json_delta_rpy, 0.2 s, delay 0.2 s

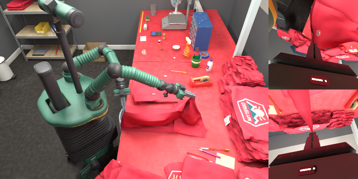R 595 -635 315, 75 -43 -51, 50 86 0, 3. L 201 -369 234, -32 -61 -72, 89 -46 0, 2. Base. Camera -266 -1184 1275, 42 61 -68, 79 -61 -5

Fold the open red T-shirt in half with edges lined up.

{"right": {"position": {"x": 24.1, "y": 22.1, "z": -27.3}, "rotation": {"roll": 0.2, "pitch": 0.4, "yaw": 0.9}, "grip": 0.00}, "left": {"position": {"x": 15.7, "y": 19.8, "z": -16.7}, "rotation": {"roll": 2.5, "pitch": -0.8, "yaw": 6.5}, "grip": 0.00}}
